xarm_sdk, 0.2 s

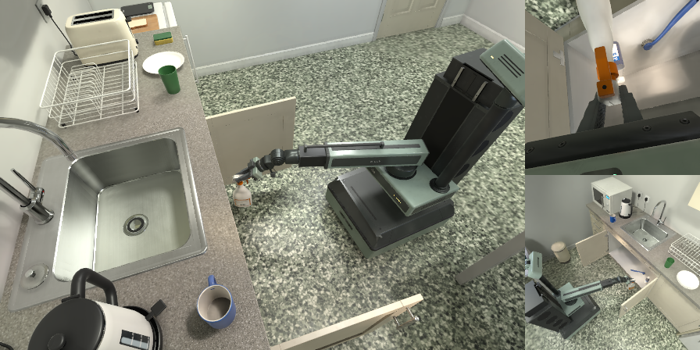R 823 -309 299, 75 -30 -59, 37 93 0, 24. Camera 1006 592 1473, -21 -58 -79, -92 38 -4
arm.set_servo_cartesian([822.6, -308.8, 299.5, 179.6, 54.1, 157.7])
arm.set_gripper_position(185)

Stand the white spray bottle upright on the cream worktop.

arm.set_servo_cartesian([822.0, -308.2, 301.0, 179.7, 54.3, 157.8])
arm.set_gripper_position(0)
